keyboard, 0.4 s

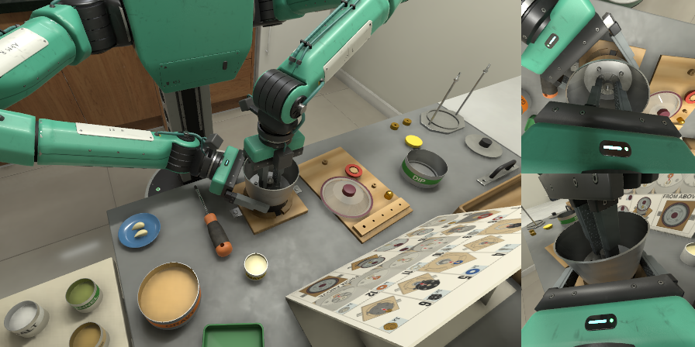R 47 500 415, 94 26 -22, -23 1 -97, 105. L 47 473 416, 0 100 0, 89 0 46, 23. Base. Camera 550, 4 74 67, 100 -6 0

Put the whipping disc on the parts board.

R> x9 L> x10
